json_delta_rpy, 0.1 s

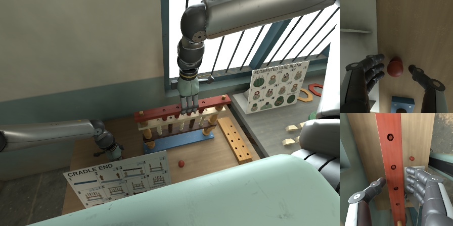R 446 -163 1115, -5 -1 -100, -100 1 5, 45, tips 0 -33 145, 23 30 147, 0 30 147, -23 30 147. L 417 216 755, -7 0 -100, 100 0 -7, 55, tips 0 37 145, 23 -35 146, 0 -35 146, -23 -35 146. Base. Head -14 55. Camera 126 -17 1547, 55 -14 -82, -24 -97 0

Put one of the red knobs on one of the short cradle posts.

{"right": {"position": {"x": -18.0, "y": 3.1, "z": 4.8}, "grip": 0.45, "thumb": {"thumb_x": 0.0, "thumb_y": 1.0, "thumb_z": 0.0}}}
